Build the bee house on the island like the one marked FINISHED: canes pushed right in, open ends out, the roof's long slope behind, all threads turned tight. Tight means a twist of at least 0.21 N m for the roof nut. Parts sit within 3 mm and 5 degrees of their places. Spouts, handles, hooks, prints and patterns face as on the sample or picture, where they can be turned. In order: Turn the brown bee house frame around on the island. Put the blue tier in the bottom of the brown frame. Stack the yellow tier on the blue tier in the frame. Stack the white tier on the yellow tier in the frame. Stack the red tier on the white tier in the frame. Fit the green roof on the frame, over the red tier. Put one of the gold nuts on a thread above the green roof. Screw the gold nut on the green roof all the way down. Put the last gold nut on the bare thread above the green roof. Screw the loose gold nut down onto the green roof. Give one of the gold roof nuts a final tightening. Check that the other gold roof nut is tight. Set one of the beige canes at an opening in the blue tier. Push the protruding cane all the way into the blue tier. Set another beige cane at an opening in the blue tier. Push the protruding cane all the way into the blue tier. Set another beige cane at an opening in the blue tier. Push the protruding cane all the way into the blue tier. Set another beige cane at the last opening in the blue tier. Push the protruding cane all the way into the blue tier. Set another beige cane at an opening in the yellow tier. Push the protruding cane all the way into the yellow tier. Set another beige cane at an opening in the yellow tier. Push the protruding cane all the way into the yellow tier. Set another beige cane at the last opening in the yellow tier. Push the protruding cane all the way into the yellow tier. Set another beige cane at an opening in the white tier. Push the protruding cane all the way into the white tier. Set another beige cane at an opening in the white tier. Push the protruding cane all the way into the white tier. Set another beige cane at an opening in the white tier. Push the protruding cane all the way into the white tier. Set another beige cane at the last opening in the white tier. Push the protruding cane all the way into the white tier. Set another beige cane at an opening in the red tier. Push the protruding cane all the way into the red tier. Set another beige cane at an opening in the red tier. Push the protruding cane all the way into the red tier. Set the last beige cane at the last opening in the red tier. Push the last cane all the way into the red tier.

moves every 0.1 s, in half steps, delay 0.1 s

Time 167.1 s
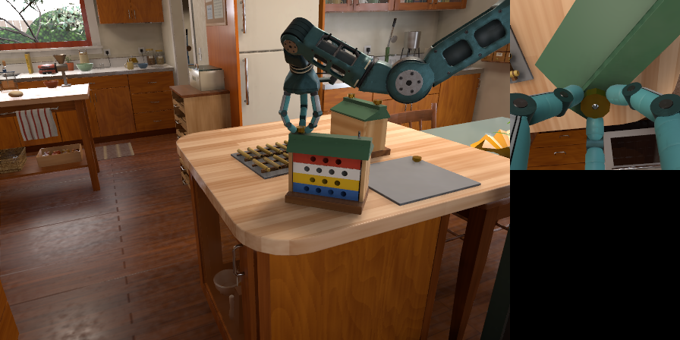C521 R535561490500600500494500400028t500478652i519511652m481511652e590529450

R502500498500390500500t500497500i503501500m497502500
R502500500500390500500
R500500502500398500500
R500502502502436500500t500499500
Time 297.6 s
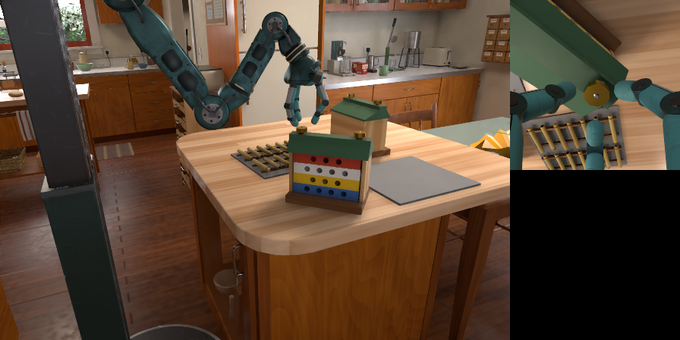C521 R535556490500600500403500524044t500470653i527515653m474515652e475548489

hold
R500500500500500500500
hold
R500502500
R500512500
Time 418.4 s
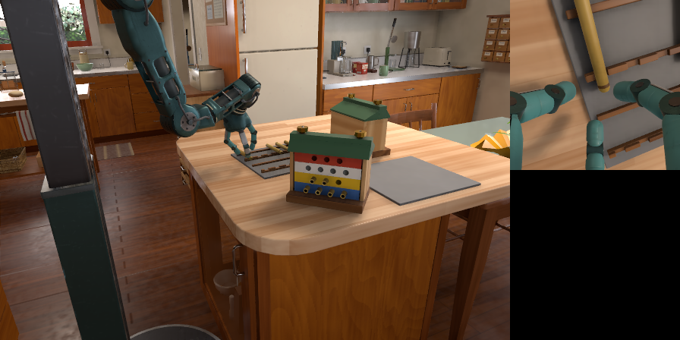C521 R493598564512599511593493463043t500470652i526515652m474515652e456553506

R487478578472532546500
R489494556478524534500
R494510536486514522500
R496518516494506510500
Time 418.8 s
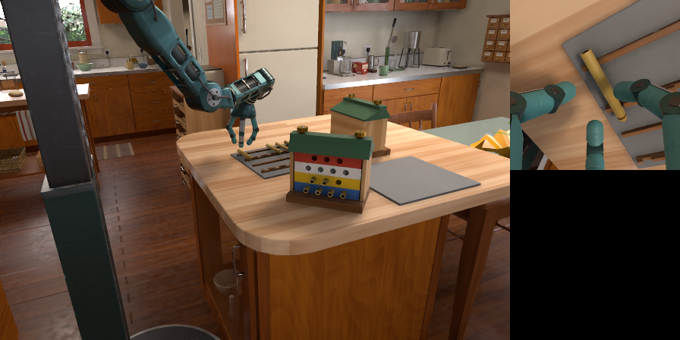C521 R490597576486599493584508446043t500470652i526515652m474515652e468541522

R498516504
R500510500500502500500
hold
hold
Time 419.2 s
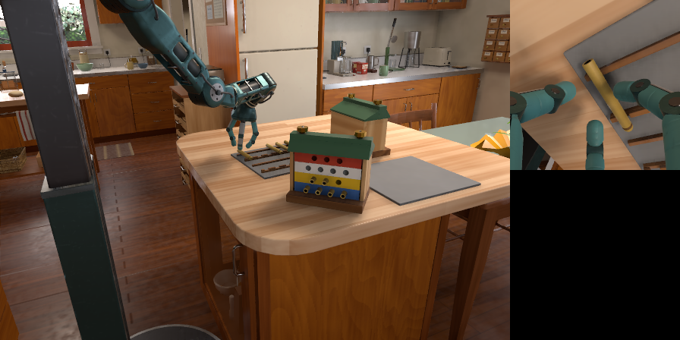C521 R490599577484598492583509445043t500470652i526515652m474515652e469540523

hold
R500518498502498500500t500502500i498499500m502499500
R500536498t500504500i496498500m504498500
R500534498t500504500
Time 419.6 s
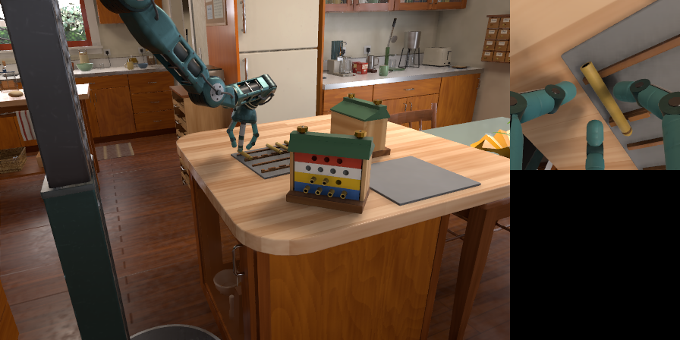C521 R490603577484598493583509446040t500472652i524514652m475514652e469540523

R500522500t500504500i496498500m504498500
Rt500502500i499500500m501499500
R500502500t500506498i492495497m508496497
R500500500t500501500i498499500m501499500
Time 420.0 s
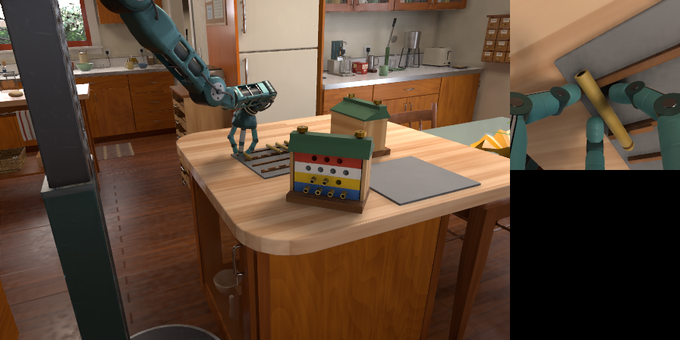C521 R490606577484599493583509446032t500476652i521512652m479512652e469540524

Rt500505498i493496497m506496497
Rt500499501i501501501m498501501
Rt500505501i496498501m503498501
R498498498t500508502i494497502m506496502
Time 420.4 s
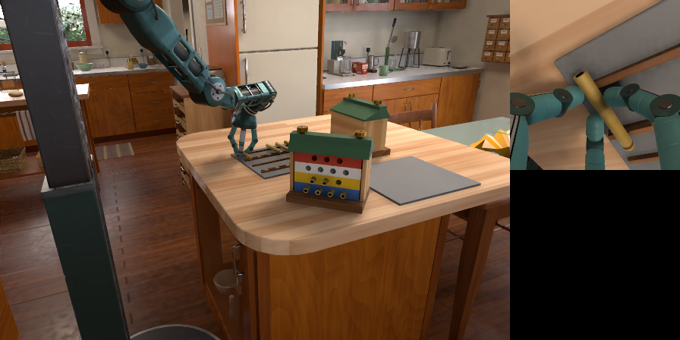C521 R490606577484599493583509446025t500478652i517510652m482511651e469540524

Rt500505500i500500501m503498501
Rt500503498i494497497m504498498
Rt500506495i488493492m509495494
Rt500507495i486492492m510494493
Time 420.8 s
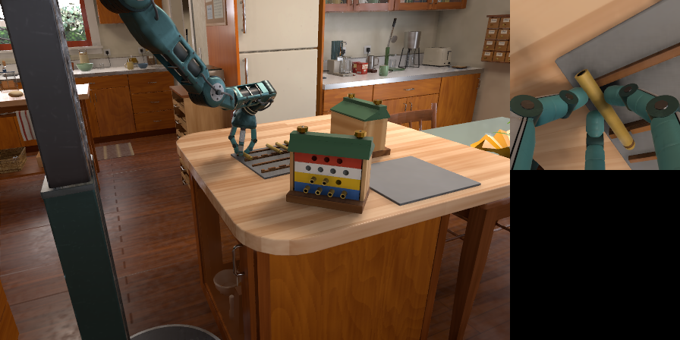C521 R489606577484599493583509446017t500484651i516509652m486508651e469540523

Rt500509496i485491492m511494494
Rt500505498i488493494m506496497
hold
Rt500503499
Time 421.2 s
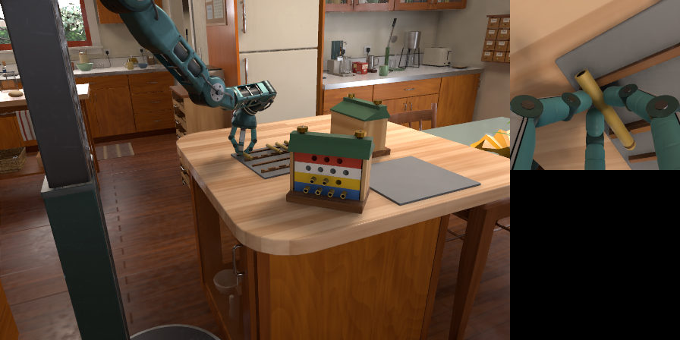C521 R489606577484599493583509446012t500487649i516509652m490506649e469540523

hold
R500498500
R500494500
R500488500
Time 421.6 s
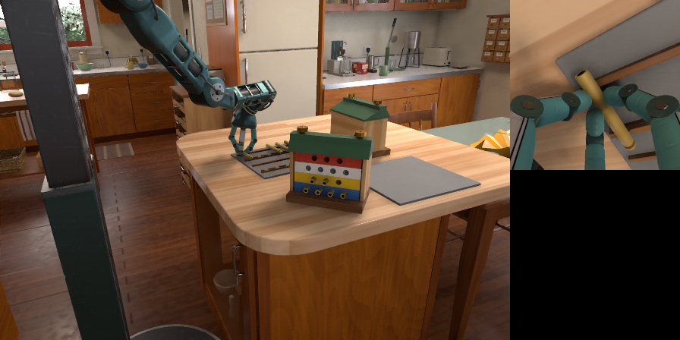C521 R489605577484599493583509446012t500487650i516509652m490506649e469540523

R500484500
R500480500
R500478496500500498500
R500474484504496492500
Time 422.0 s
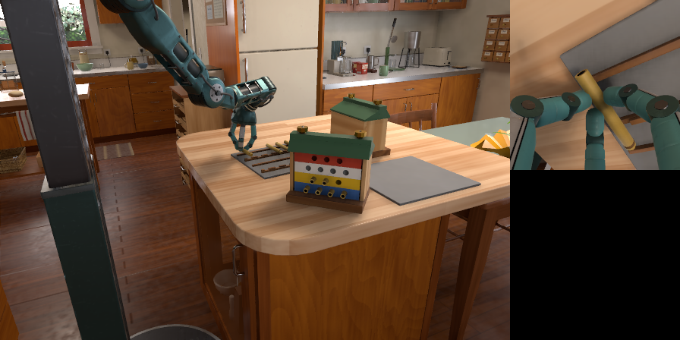C521 R489601576485599493583509446012t500487650i516509652m490506649e468541523

R502476468510490484500
R505492440516482470500i487492493m505497497
R505510414520474458500t500505498i485491492m507496496
R507520392521468450500t500506497i483490491m508495495
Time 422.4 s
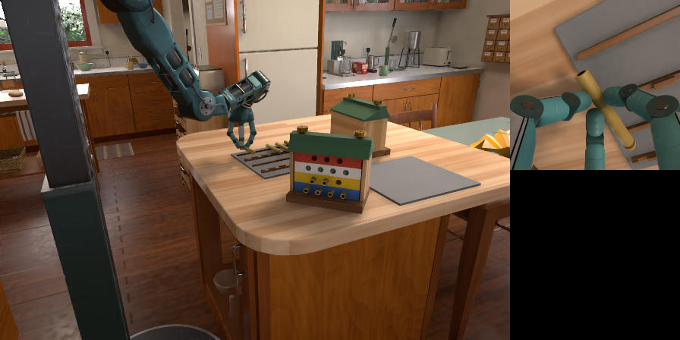C521 R491600565506600504590496457012t500487650i516509652m490506649e457552509

R509520380519464446500t500507497m509495495
R511516374511460448500
R513512372501458450500
R513508374492458456500
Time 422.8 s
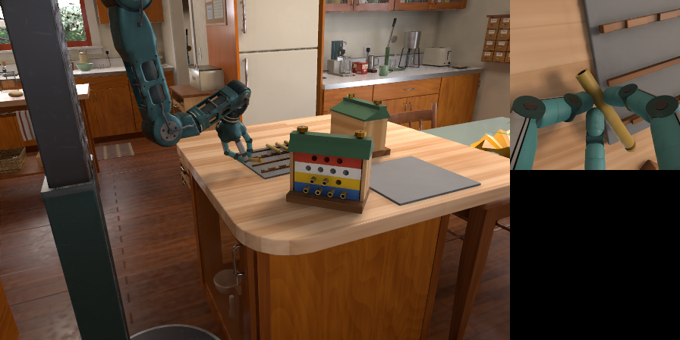C521 R494603538539590520592464483010t500490649i516509653m491505649e436560486

R513502374486458462500i482490490
R517498374478458468500
R521496374474460472500
R525496374470460480500
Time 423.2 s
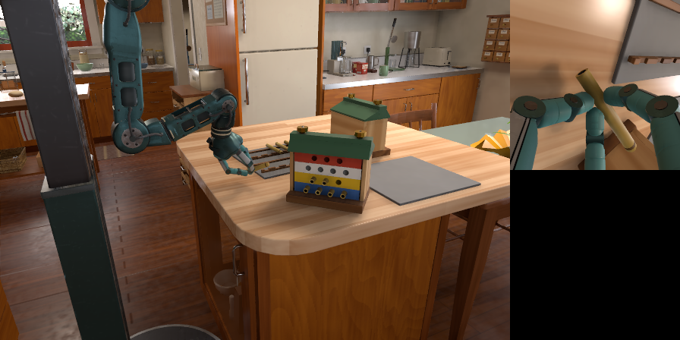C521 R498602511553581525580442516010t500490649i516509653m491505649e420559479

R531496376466458486500
R539496376462456494500
R547494378460456502500
R559494385460456510500
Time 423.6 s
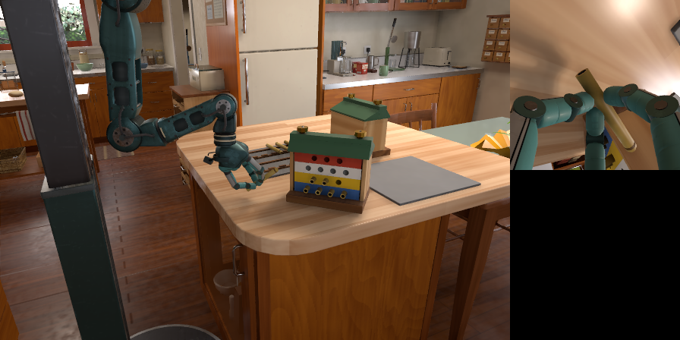C521 R505601484550584521565448555010t500490649i516509653m491505649e423559484

R573492389462456514500
R585488397464454518500
R595486407466452522500
R607484419468450524500
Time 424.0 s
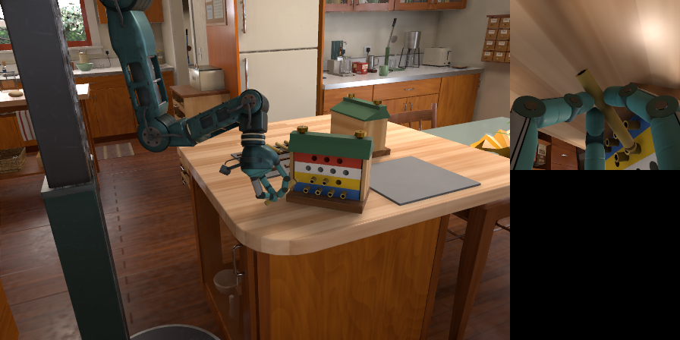C521 R521600462532594513545473585010t500490649i516509653m491505649e447558481

R615482431472448526500
R613482453476446528500
R604480475478444528500
R586482501484450522500
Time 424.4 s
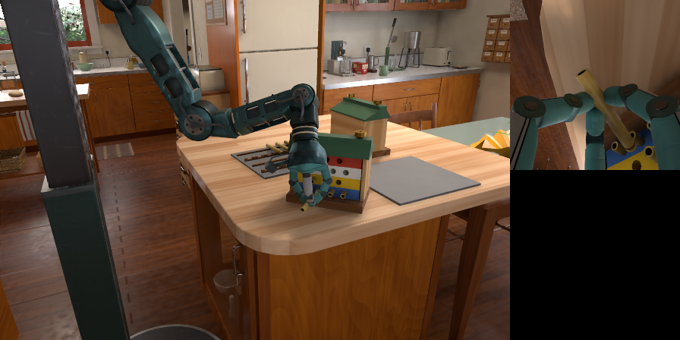C521 R542597451508600504510495599010t500490649i516509653m491505649e475548477

R564486519490462516500
R540492522494478508500
R520496518t500502499i485491492m506497497
R508498510t500500499i487493493m504498498
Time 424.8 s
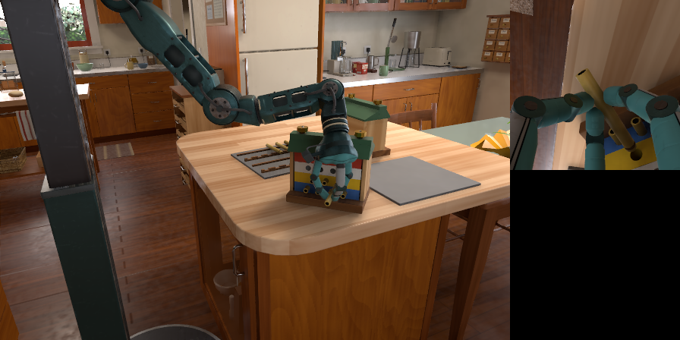C521 R551595454499600500492500600010t500490649i516509653m491505649e485541478

R504498502500500500500
hold
R500500500
R500500502
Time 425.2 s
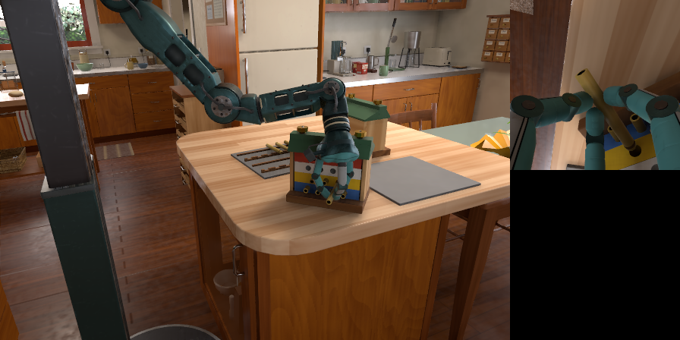C521 R552595455499600499492500600011t500489649i516509653m491505649e485541479

R504496512496500500500
R508492522494500502500
R508494524494500502500
R508498520
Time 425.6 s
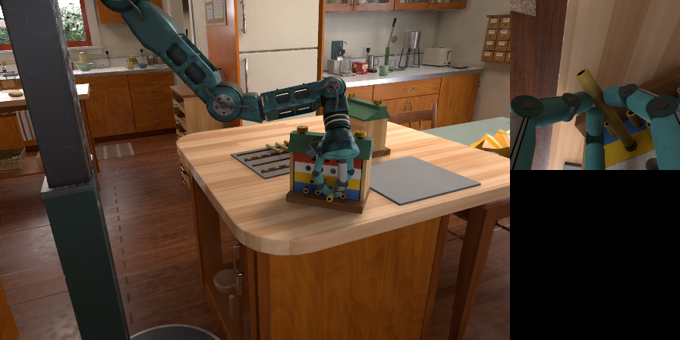C521 R553594458498600496492504600011t500488649i516509653m491505649e486540481

R508500512t500502500i486492493
R504500508t500504499i485491492m506496497
Rt500505498i483490491m508496496
Ri482490490m508495495
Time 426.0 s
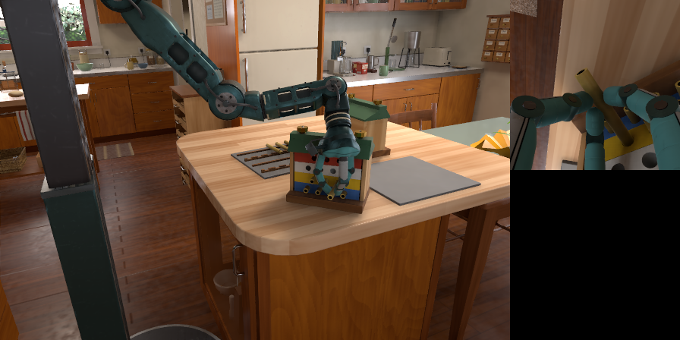C521 R553594459498600496492504600010t500489649i516509653m491505649e487540482

hold
R502500502t500500499i488493494m503498498
Rt500491502i498499497m494504501
Rt500485504i505503500m487507504
Rt500485504i507504500m486508504
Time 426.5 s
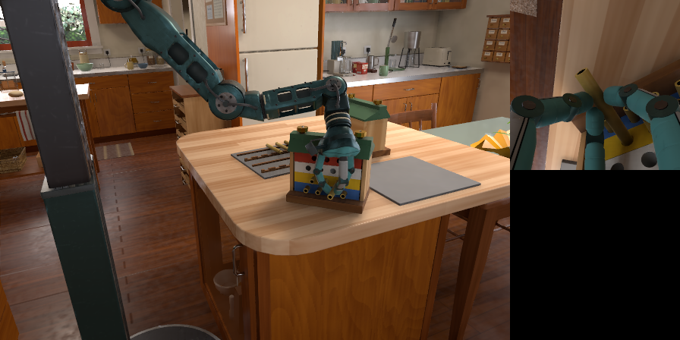C521 R553594459498600496492504600014t500486649i516509652m489506649e487540482

Ri508504501m488507503
Ri504502500
Rt500499500m495503501
R502498502500500500500t500501500
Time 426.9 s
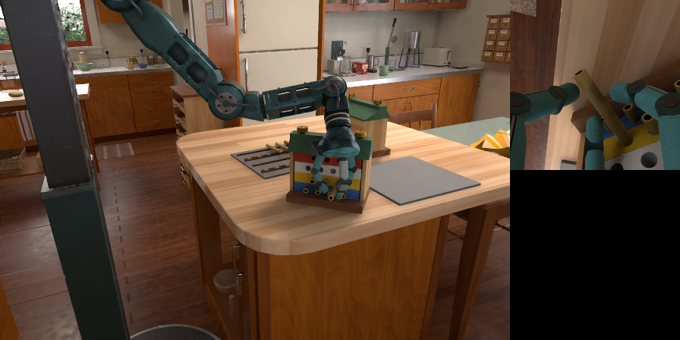C521 R553594459498600496492504600037t500473653i523513652m477513653e487540482

R500498500
R498500492504500498500m498501500
R486508470524498488500
R475516446546498478500m501499499
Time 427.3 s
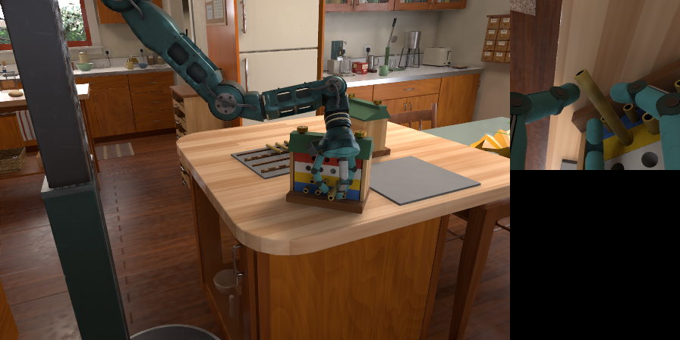C521 R553594458500600500492500600038t500474653i523513652m475515653e484542478

R465518432558498475500m503499499
R463516430558498473500
R469512446546500476500m502499500
R474508470532500484500
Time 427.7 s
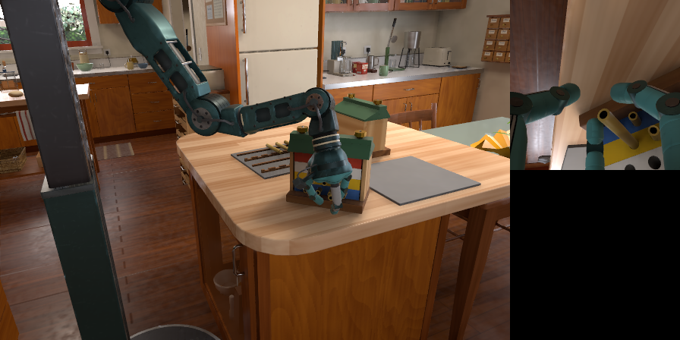C521 R546598445518590539487463592036t500474653i523513652m477513652e473547464

R476504496516500492500
R476502510
R484500510
hold
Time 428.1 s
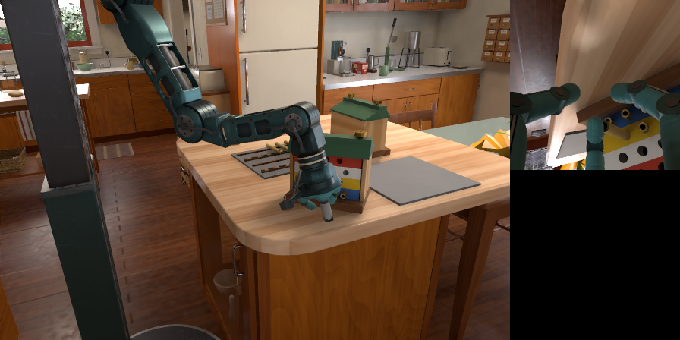C521 R541598444523584549485454587036t500474653i523513652m477513652e468549463

R500500500
hold
hold
hold
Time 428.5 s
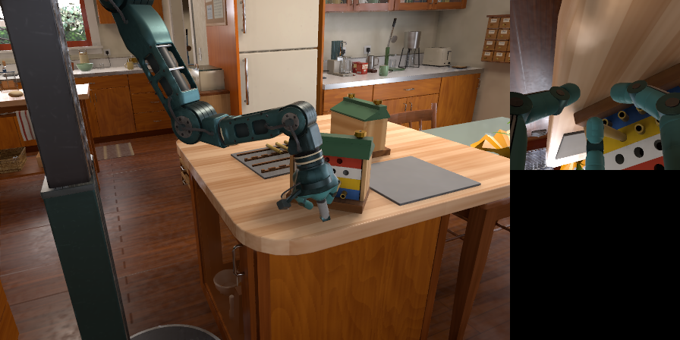C521 R541598444522584549485454587036t500474653i523513652m477513652e468549464

R502500500
R506500500
R508500506
R508500514
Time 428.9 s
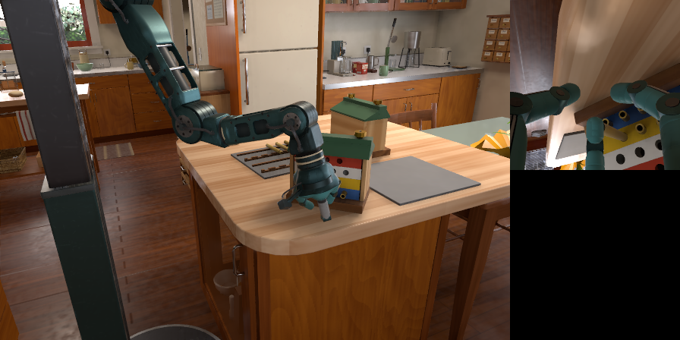C521 R542598445522585549485454587036t500474653i523513652m477513652e469549463

R510498522
R514494530
R522494546
R527498560m494503502
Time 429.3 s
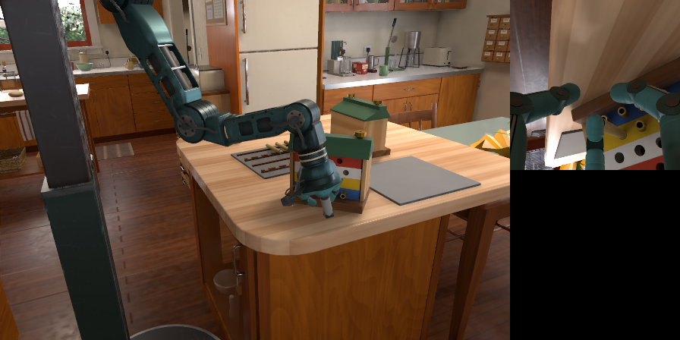C521 R544597449523585548485454588032t500474653i523513652m482510651e470549466

R529500568m492504503
R529502568m491505504
R523502552m490506504
R514500534m489507504
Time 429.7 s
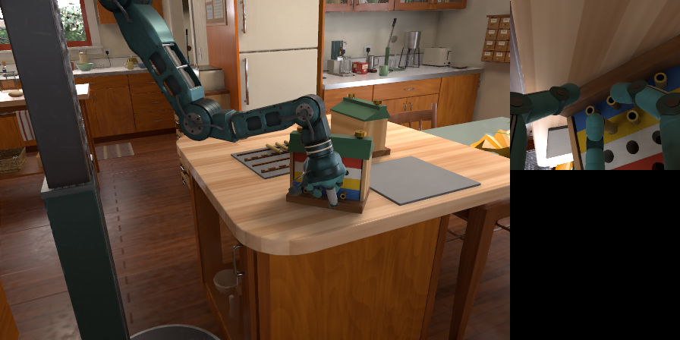C521 R550597461523585548485454588032t500474653i523513652m483510651e472548470

R506500518m489506503
R502500504m489506503
R498500486
R496498470m490506503
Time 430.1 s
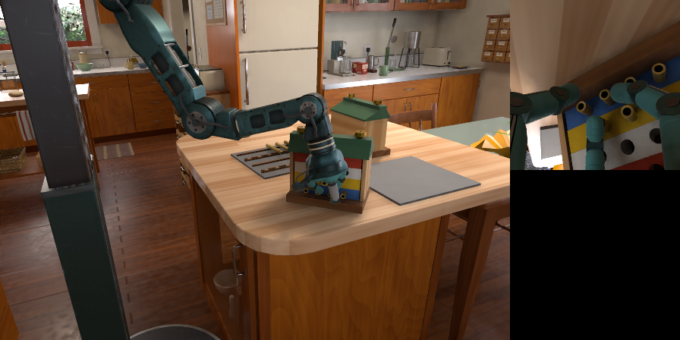C521 R551597463522585548485454587035t500474653i523513652m478513652e473548470

R496498466m495503501
R498498472m504498499
R498498484m507496498
hold
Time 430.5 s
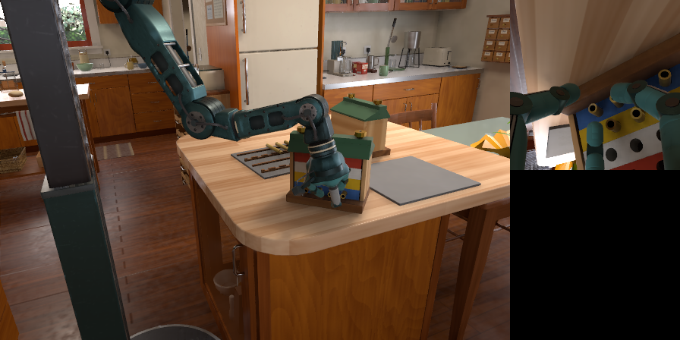C521 R550597457522584549485454587040t500474653i523513652m472516654e473547468

hold
hold
R492500490500502502500t500497500i502501501m498501500
R482500482500504502500t500496500i503502500
